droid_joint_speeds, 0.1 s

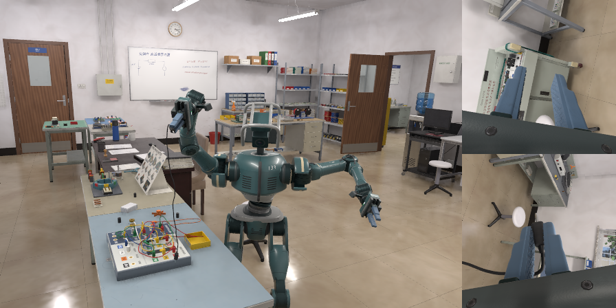R joints 128 24 -70 41 -124 80 -71, 650 -317 653, 89 -21 -41, 42 -1 91, 12. L joints 77 122 -87 126 -111 11 124, 398 502 233, 94 0 -35, -35 -20 -92, 30. Torso joints 354. Base. Camera 1821 -38 846, -97 -6 -23, -7 100 2

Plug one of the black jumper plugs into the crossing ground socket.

[0.00, 0.00, 0.00, 0.00, 0.00, 0.00, 0.00, 1.00, 0.00, 0.00, 0.00, 0.00, 0.00, 0.00, 0.00, 0.73, 0.000, 0.000, 0.000, 0.00]
